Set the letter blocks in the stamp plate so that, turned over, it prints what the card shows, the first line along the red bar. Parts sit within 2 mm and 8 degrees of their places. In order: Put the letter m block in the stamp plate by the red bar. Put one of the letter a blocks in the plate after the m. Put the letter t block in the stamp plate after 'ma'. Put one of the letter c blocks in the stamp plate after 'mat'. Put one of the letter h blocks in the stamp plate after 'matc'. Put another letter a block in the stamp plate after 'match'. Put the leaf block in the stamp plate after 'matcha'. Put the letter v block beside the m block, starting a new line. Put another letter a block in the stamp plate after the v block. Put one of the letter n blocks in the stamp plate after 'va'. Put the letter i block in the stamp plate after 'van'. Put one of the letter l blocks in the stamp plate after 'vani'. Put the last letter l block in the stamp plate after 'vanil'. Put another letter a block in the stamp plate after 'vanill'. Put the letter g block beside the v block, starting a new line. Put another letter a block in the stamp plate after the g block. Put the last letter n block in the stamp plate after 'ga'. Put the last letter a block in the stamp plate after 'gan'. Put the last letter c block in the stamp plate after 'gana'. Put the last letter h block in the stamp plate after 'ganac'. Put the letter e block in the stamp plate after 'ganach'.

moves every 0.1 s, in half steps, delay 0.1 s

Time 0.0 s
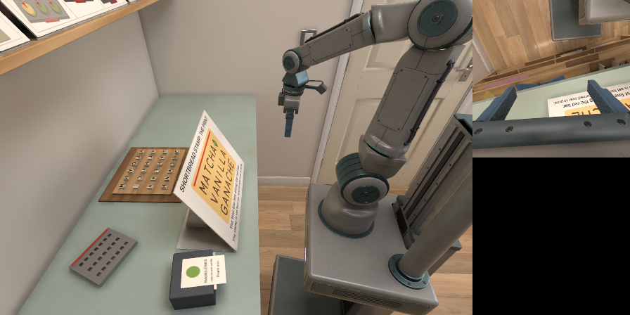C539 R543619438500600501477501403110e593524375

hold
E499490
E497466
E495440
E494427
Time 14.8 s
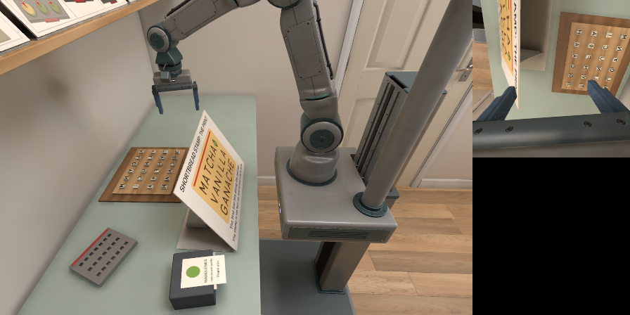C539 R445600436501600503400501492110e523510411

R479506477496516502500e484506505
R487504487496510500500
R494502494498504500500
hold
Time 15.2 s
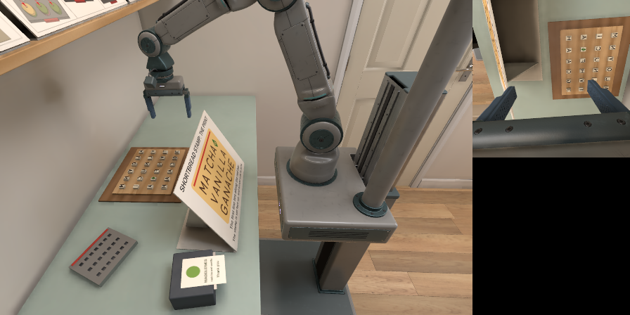C539 R441602432500600500400500503110e521511412

hold
R486522495500500500460
R465546490500500500460
R443566485500500500460
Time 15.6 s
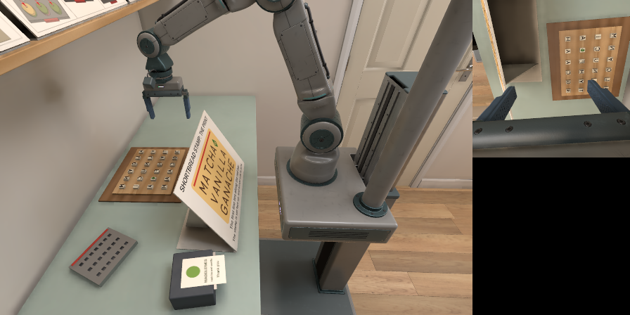C539 R438607430500600500400500503071e516513412

R431570484500500500489
R423570480
R419568478500500502500
R415566476
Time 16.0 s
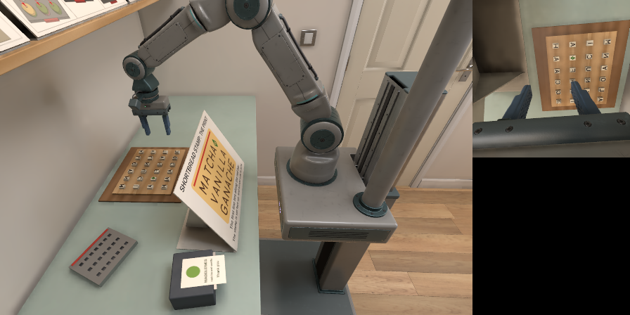C539 R424620427501600500400501503060e499524413

R411562477
R409560477
R409558477
R409558475
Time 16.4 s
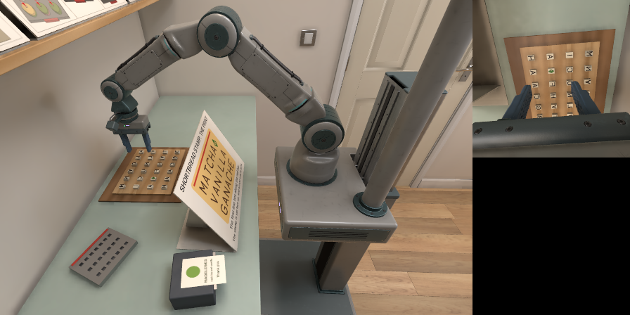C539 R402635421500600500400500503060e482541411

R411558477
R423560480
R439558485
R462548492
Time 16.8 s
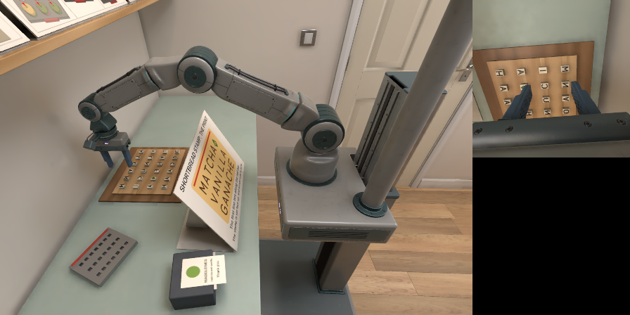C539 R387646417500600500400500503060e470564409

R480538495
R492520498
hold
hold
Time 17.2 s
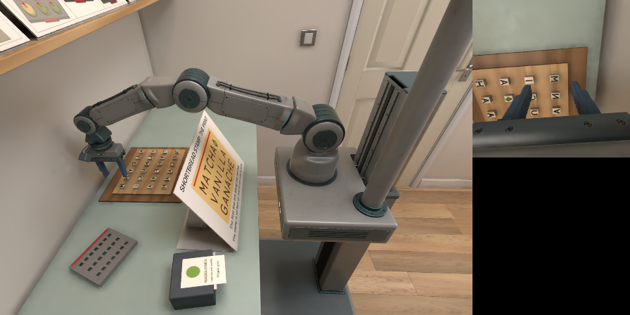C539 R383653416500600500400500503060e467570409

R500500500
R500504500500500500466
R498520502
R496536506
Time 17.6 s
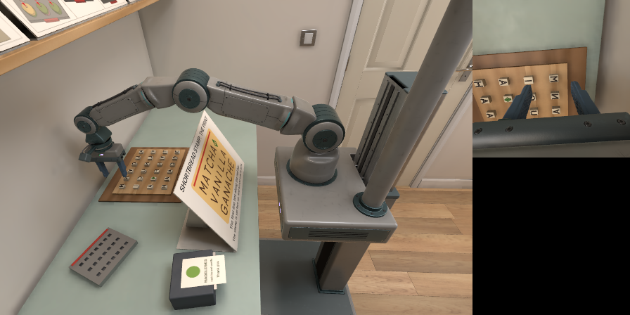C539 R383655416500600500400500503026e467571409

R496546508502502502500
R496546508
R498544506
R498544504
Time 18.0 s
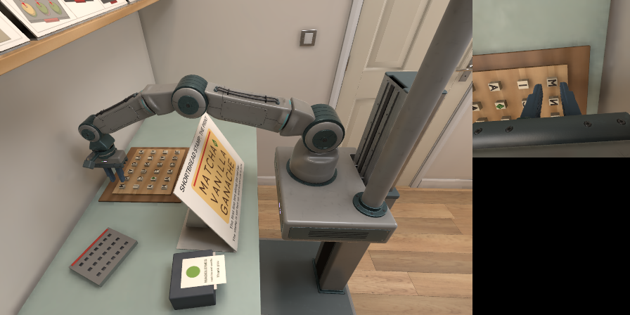C539 R382665418499600501400499504026e465577410

R498534502
R500522500
R500514500
R500514500
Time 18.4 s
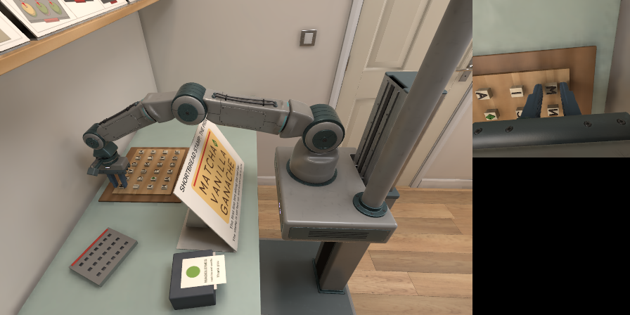C539 R382670418499600501400499504026e465581410

R500510500
hold
hold
hold
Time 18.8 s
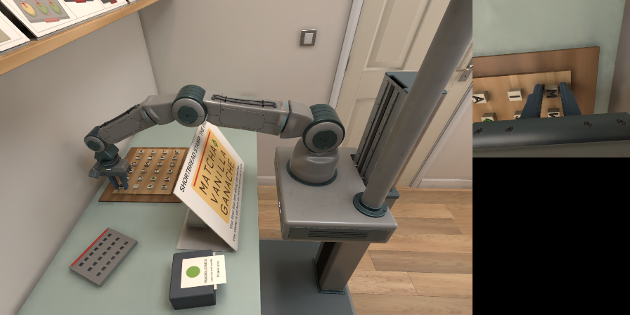C539 R382672418499600501400499504026e465582410

R500500502500500500485
hold
hold
hold
R500496500
